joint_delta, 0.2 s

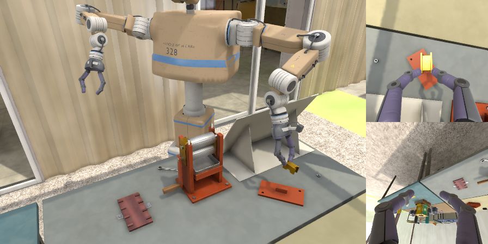R joints 127 64 -121 136 -65 -16 53, 400 -332 338, 53 7 -84, -24 97 -7, 54, tips 0 -35 146, 0 35 146. L joints 86 78 -113 110 -60 -34 -85, 333 542 160, 27 32 -91, 90 -42 12, 19, tips 0 17 145, 0 -18 146. Torso joints 636. Base. Camera 1208 592 788, -76 -42 -49, -46 89 -5

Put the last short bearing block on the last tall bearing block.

R499501500499501500498501t500500500i500501500 L590405490586322506701485t500470483i500544470 B500500500
